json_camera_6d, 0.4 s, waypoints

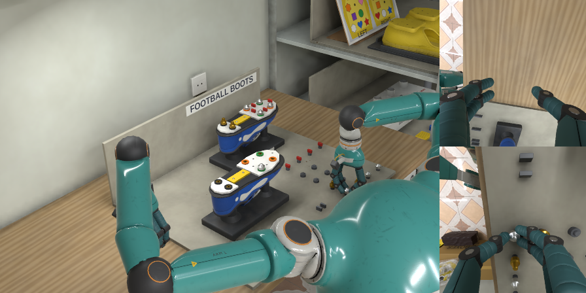R 376 123 1819, 6 86 51, -75 -30 59, 9, tips 0 -13 145, 12 12 147, -12 14 147. L -172 214 1441, 6 86 51, -81 -25 52, 62, tips 0 40 145, 12 -39 146, -12 -39 147. Base. Camera 1076, -5 -86 -50
{"right": {"position": [0.376, 0.123, 1.819], "rotation": [-0.664, 0.414, -0.622, -0.745, -0.302, 0.595], "gripper": 0.009, "thumb": [0.000, -0.013, 0.145], "index": [0.012, 0.012, 0.147], "middle": [-0.012, 0.014, 0.147]}, "left": {"position": [-0.172, 0.214, 1.441], "rotation": [-0.577, 0.446, -0.684, -0.814, -0.254, 0.522], "gripper": 0.062, "thumb": [0.000, 0.040, 0.145], "index": [0.012, -0.039, 0.146], "middle": [-0.012, -0.039, 0.147]}, "base": [0.000, 0.000, 0.000]}

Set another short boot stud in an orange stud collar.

{"right": {"position": [0.298, 0.037, 1.765], "rotation": [-0.539, 0.452, -0.711, -0.840, -0.231, 0.491], "gripper": 0.000, "thumb": [0.000, -0.006, 0.142], "index": [0.012, 0.007, 0.145], "middle": [-0.012, 0.008, 0.145]}, "left": {"position": [-0.172, 0.214, 1.441], "rotation": [-0.577, 0.446, -0.684, -0.814, -0.254, 0.522], "gripper": 0.063, "thumb": [0.000, 0.041, 0.145], "index": [0.012, -0.039, 0.146], "middle": [-0.012, -0.039, 0.147]}, "base": [0.000, 0.000, 0.000]}
